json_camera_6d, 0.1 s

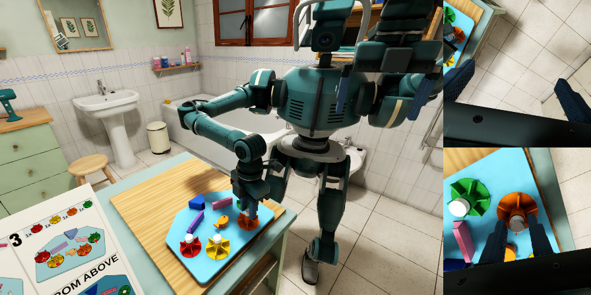R 77 183 602, 4 88 48, 54 39 -75, 29. L 302 -74 409, 4 88 48, 90 17 -39, 110. Base. Camera 527, -5 -88 -48
{"right": {"position": [0.077, 0.183, 0.602], "rotation": [0.839, -0.289, 0.461, 0.543, 0.386, -0.746], "gripper": 0.029}, "left": {"position": [0.302, -0.074, 0.409], "rotation": [0.427, -0.449, 0.785, 0.903, 0.169, -0.394], "gripper": 0.110}, "base": [0.000, 0.000, 0.000]}

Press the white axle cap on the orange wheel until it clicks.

{"right": {"position": [0.077, 0.184, 0.602], "rotation": [0.839, -0.290, 0.460, 0.543, 0.385, -0.747], "gripper": 0.029}, "left": {"position": [0.302, -0.074, 0.409], "rotation": [0.426, -0.449, 0.785, 0.903, 0.169, -0.394], "gripper": 0.110}, "base": [0.000, 0.000, 0.000]}
